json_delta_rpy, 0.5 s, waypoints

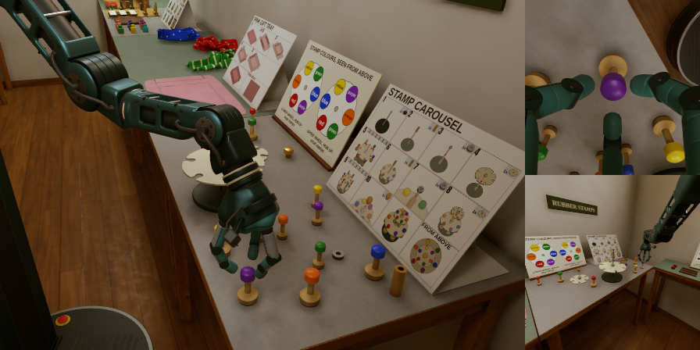R 560 -311 947, 0 0 -100, -70 71 0, 38, tips 0 -27 153, 23 14 153, -23 13 153. Base. Camera 560 -897 1451, 3 87 -49, 100 -2 2

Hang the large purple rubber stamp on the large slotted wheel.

{"arm": {"position": {"x": 0.6, "y": 0.3, "z": -21.7}, "rotation": {"roll": -0.1, "pitch": -0.1, "yaw": 0.0}, "grip": 0.07, "thumb": {"thumb_x": 0.0, "thumb_y": 9.4, "thumb_z": 0.0}, "index": {"index_x": -8.0, "index_y": -4.7, "index_z": 0.1}, "middle": {"middle_x": 7.5, "middle_y": -4.7, "middle_z": 0.1}}}
